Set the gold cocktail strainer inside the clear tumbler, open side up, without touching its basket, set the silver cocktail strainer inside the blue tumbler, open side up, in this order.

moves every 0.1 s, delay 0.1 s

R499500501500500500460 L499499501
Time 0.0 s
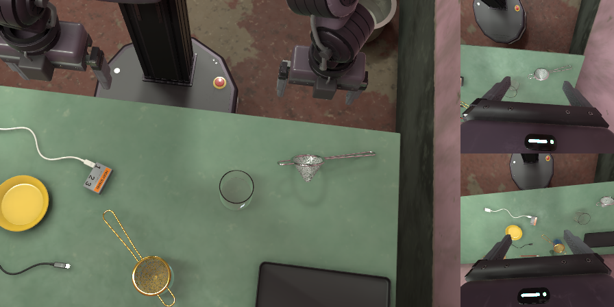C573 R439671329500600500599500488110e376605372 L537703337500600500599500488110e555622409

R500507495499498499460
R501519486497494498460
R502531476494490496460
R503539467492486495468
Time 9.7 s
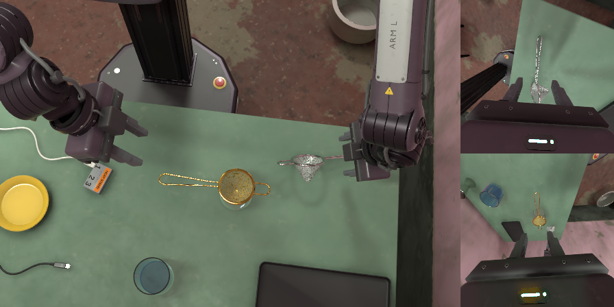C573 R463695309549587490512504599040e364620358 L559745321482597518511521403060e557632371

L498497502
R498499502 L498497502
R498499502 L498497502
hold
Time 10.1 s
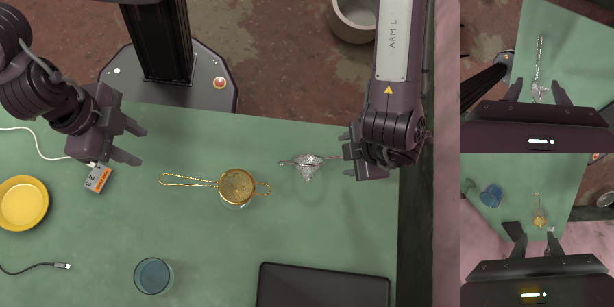C573 R463695309549587491512504599040e364620358 L559745321482597518511521403060e557631371

hold
hold
L498508503500500499468
L497517505
L497522506
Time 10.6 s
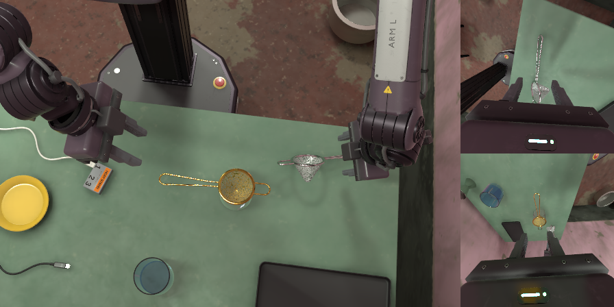C573 R463695309549587490512504599040e364620358 L559746322483597518511521403060e557632371

L497523506
L496520506e501510491
L496516504
L496512504
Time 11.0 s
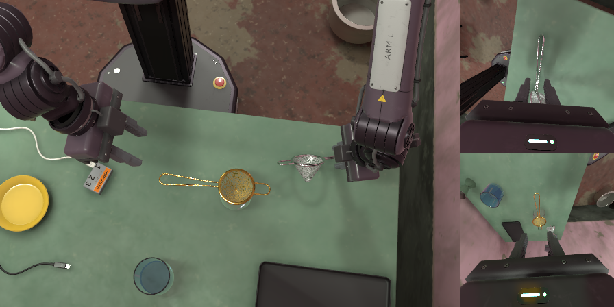C573 R463695309549587490512504599040e364620358 L557757324483597519511521403028e558638368

L497509503
L499504503
hold
hold
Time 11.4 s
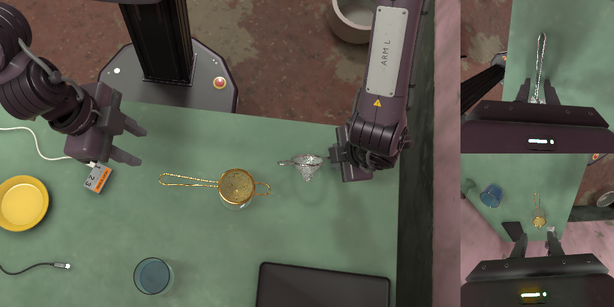C573 R463695309549587490512504599040e364620358 L557761324483597519512521403028e559639368

L499499501500500500472
hold
hold
hold
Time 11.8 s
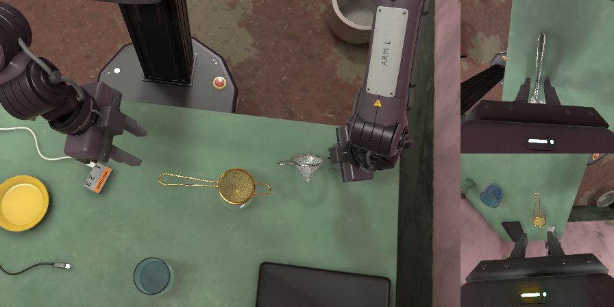C573 R463695309549587490512504599040e364620358 L557761324483597519512521403027e559639368

hold
hold
hold
hold
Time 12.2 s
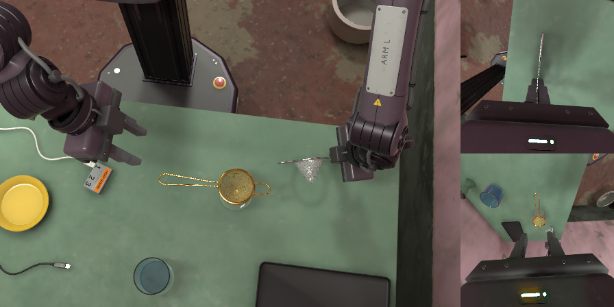C573 R463695309549587490512504599040e364620358 L557760324483597519512521403002e559639368

L498484501500499500500
L495468500500497500500
L486458501500486499500
L476456503501473500500
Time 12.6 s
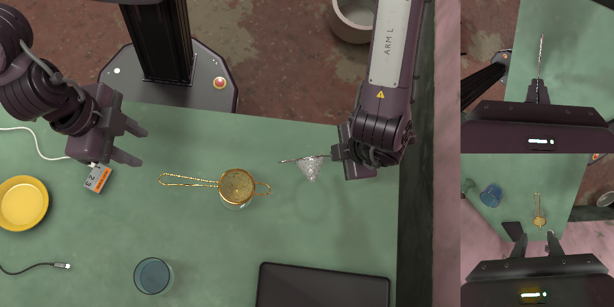C573 R463695309549587491512504599040e364620358 L555751324482597518517521404002e559636371

L469462501500467501500
L466471499501465500500e508502526
L463479496501465500500e507507519
Re504498501 L459483493501466501500e508512514
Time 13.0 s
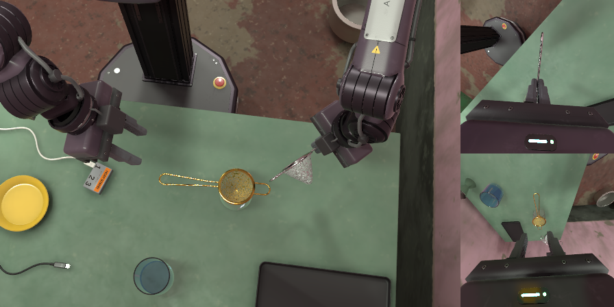C573 R463695309549587490512504599040e364620358 L542736323476597507562520424002e562633385

L456485490502466504500e509518506
L455487489503466507500
L455490487504467511500
L455492485504468515500
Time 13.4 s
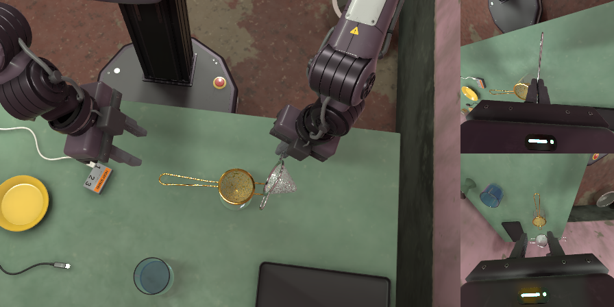C573 R463695309549587491512504599040e364619358 L520730317466594495591531472002e567643390

L455493483503470517500
L455493480501471519500
L456494478498471520500
L457494476496472521500
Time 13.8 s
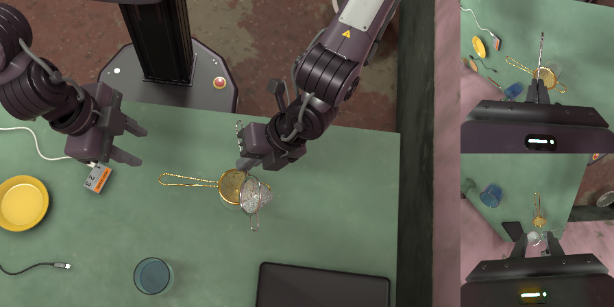C573 R463695309549587491512504599040e364619358 L500728308448582477582556513002e570653390

L458495474493472521500
L460495472491473521500
L462495470488473521500
L464496469486473520500
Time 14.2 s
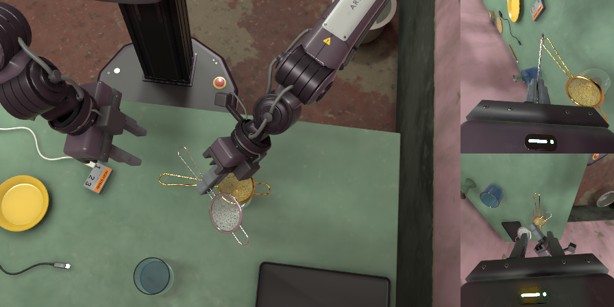C573 R463695309549587490512504599040e364619358 L484726297440562449555578531002e570658389

L465497469484474518500
L468497469484475516500
L472498470484476512500
L475500472485478509500e461585479
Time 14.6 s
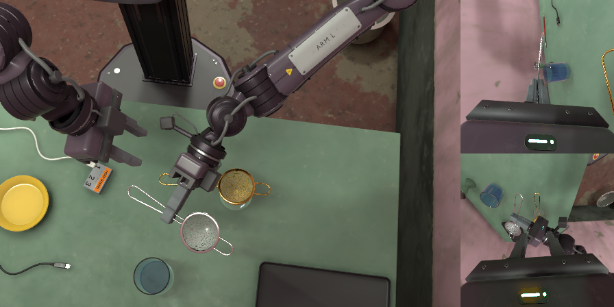C573 R463695309549587490512504599040e365619358 L469724282453532418519595525002e568682380

L477502474486479508500e447581480
L477502473487479506500e434573479
L477503473487479504500e425558476
L477503475489481502500e425542478
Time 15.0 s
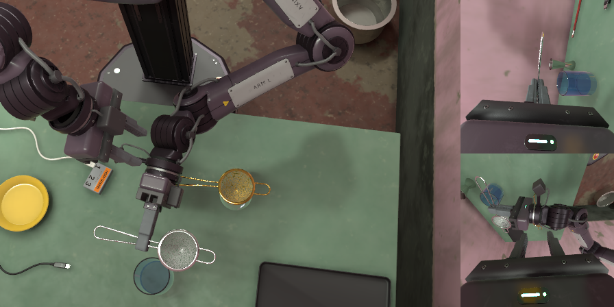C573 R463695309549587490512504599040e365619358 L459725269479509403502600509002e546717371

L479504478493483500500
L486503486497488499500
L494501495
hold
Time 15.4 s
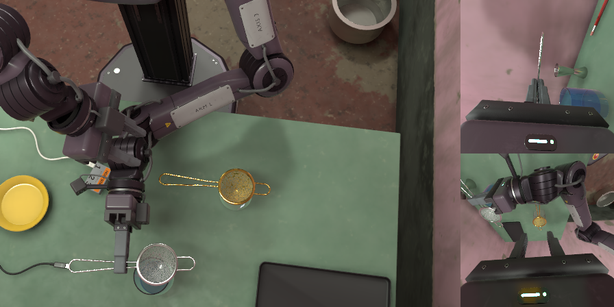C573 R462695309549587491512504599040e365619358 L451726260500500400500600500002e517730363

L502500502
hold
hold
hold
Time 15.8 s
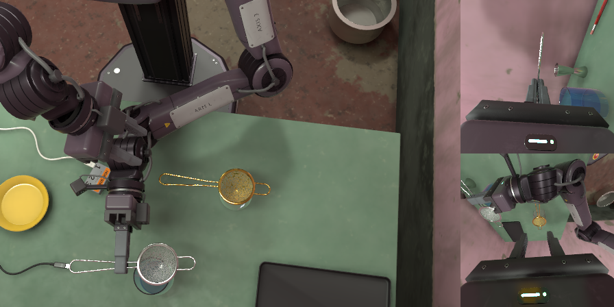C573 R463695309549587490512504599040e365619358 L451726261500500400500600500002e518730364

L500500501
hold
hold
L500499501
hold
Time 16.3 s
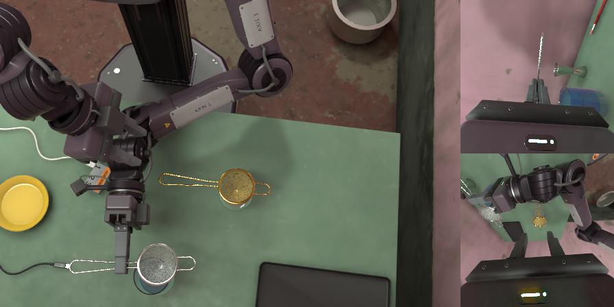C573 R463695309549587490512504599040e365619358 L451726261500500400500600500002e518730364

L498500500
L492505495502500500500
L487512491504500500500
L489522492
L493527496502500500500
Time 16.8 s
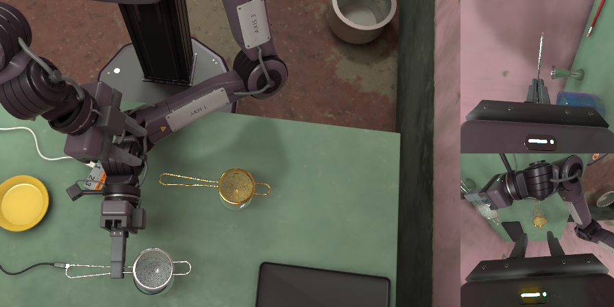C573 R463695309549587490512504599040e365619358 L448729258500503400500600503002e514731363

L496524499
L499519501e497501500
L500513502
L501508501
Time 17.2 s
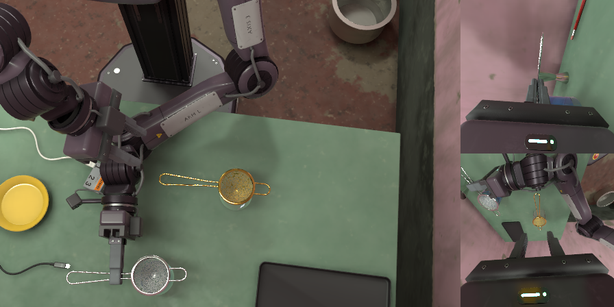C573 R462695309549587490512504599040e365619358 L447741257500505400500600505002e511732364

L500505501
hold
hold
L500499501500500500530
hold
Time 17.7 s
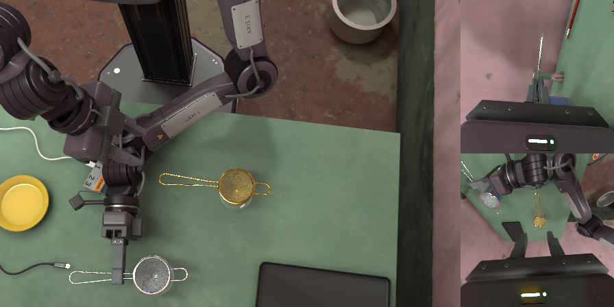C573 R462695309549587490512504599040e365619358 L447743257500505400500600505002e511733364

hold
hold
hold
hold
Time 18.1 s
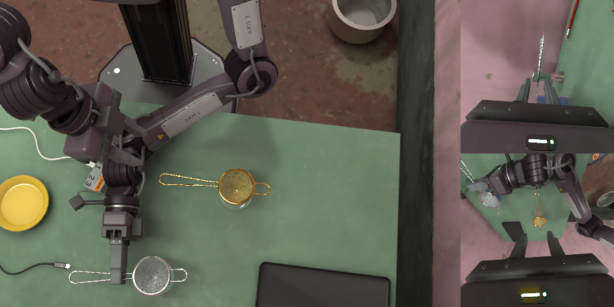C573 R462695309549587490512504599040e365619358 L447743257500505400500600505032e511733364

L500499504
L499496513
L499491523
L500483529
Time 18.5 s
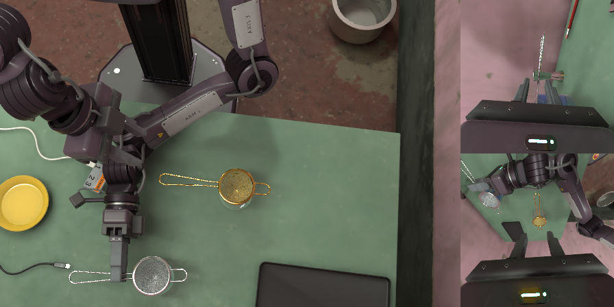C573 R462695309549587491512504599040e365619358 L447742260500505400500600505032e512733366

L500474530e509500505
L500468525e506498501
L499466518e502499499
L499470512e499500499
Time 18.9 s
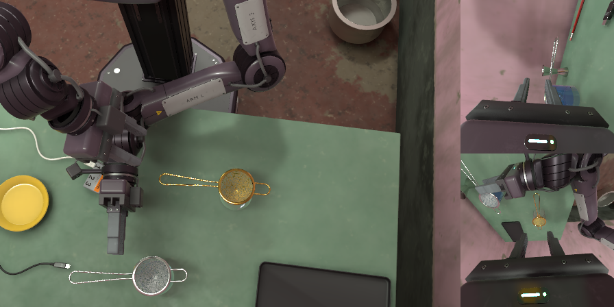C573 R463695309549587490512504599040e365619358 L447730272500505400500600505032e515733368

L500476507e496502502
L500486504
hold
hold
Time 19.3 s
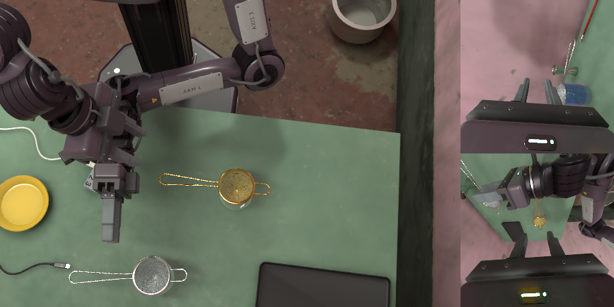C573 R462695309549587490512504599040e365619358 L447722274500505400500600505032e514734369

hold
hold
hold
hold
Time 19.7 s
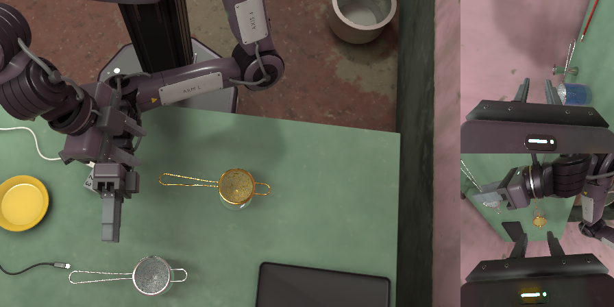C573 R462695309549587491512504599040e365619358 L447722274500505400500600505032e514734369

hold
hold
hold
hold
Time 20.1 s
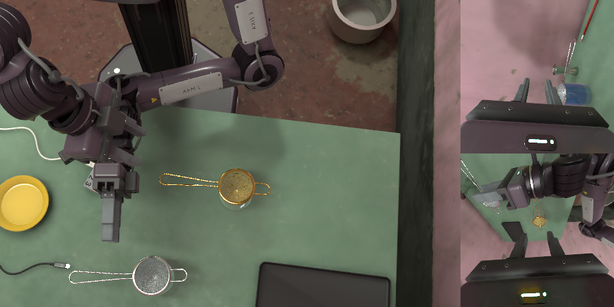C573 R462695309549587490512504599040e365619358 L447722274500505400500600505032e514734369

done
